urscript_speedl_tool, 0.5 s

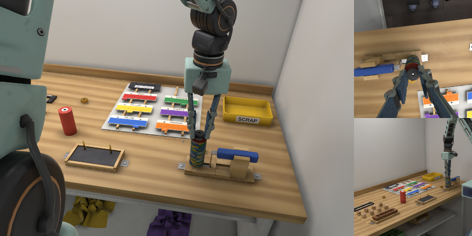R 74 401 514, 0 100 0, -100 0 0, 24. Base. Camera 541, 2 58 81, 100 -4 0

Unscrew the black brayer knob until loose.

speedl(in_tool([0.001, 0.000, -0.001, -0.01, 0.00, -2.07]), a=5)
rq_move(229)
set_base([0.000, 0.000, 0.000])
